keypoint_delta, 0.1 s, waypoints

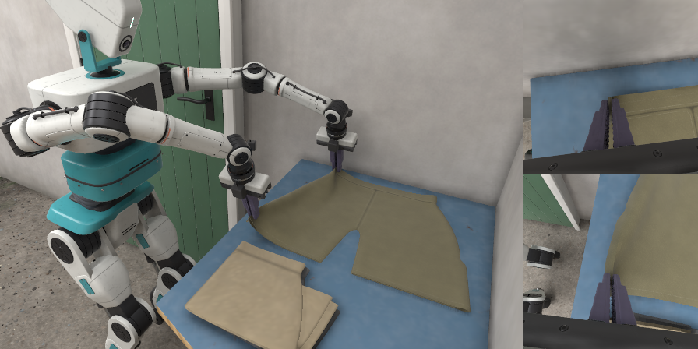R -20 660 924, 15 94 31, 89 0 -46, 4. L 279 686 1250, 15 94 30, 89 0 -46, 7. Base. Camera 1533, 0 50 87, 100 -1 0

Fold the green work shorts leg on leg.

R502482499505501498497500502 L500490500504500498496500502 B500500500
